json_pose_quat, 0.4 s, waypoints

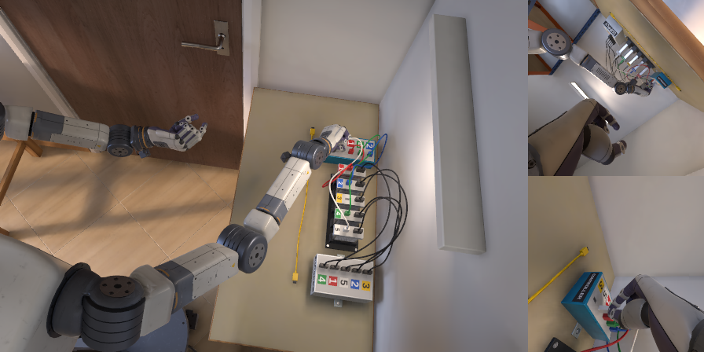R 719 -588 884, 16 -66 -74, 99 14 9, 0, tips 16 43 124, 18 52 125, 6 45 63, -10 42 56, -22 41 51. L 607 -164 1014, 85 -52 12, 52 85 -4, 10, tips 15 -29 124, 15 -65 125, 7 -43 74, -10 -40 66, -21 -40 59. Base. Camera 68 -459 2000, 40 7 -91, 26 -96 4
{"right": {"position": [0.719, -0.588, 0.884], "rotation": [0.300, 0.625, 0.692, -0.204], "gripper": 0.000, "thumb": [0.016, 0.043, 0.124], "index": [0.018, 0.052, 0.125], "middle": [0.006, 0.045, 0.063], "ring": [-0.010, 0.042, 0.056], "little": [-0.022, 0.041, 0.051]}, "left": {"position": [0.607, -0.164, 1.014], "rotation": [0.716, 0.167, 0.642, -0.215], "gripper": 0.010, "thumb": [0.015, -0.029, 0.124], "index": [0.015, -0.065, 0.125], "middle": [0.007, -0.043, 0.074], "ring": [-0.010, -0.040, 0.066], "little": [-0.021, -0.040, 0.059]}, "base": [0.000, 0.000, 0.000]}

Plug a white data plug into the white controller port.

{"right": {"position": [0.720, -0.588, 0.883], "rotation": [0.299, 0.624, 0.692, -0.204], "gripper": 0.014, "thumb": [0.015, 0.026, 0.124], "index": [0.014, 0.068, 0.125], "middle": [0.006, 0.044, 0.071], "ring": [-0.010, 0.041, 0.063], "little": [-0.021, 0.039, 0.058]}, "left": {"rotation": [0.716, 0.168, 0.643, -0.215], "index": [0.015, -0.066, 0.125], "ring": [-0.010, -0.040, 0.065]}}
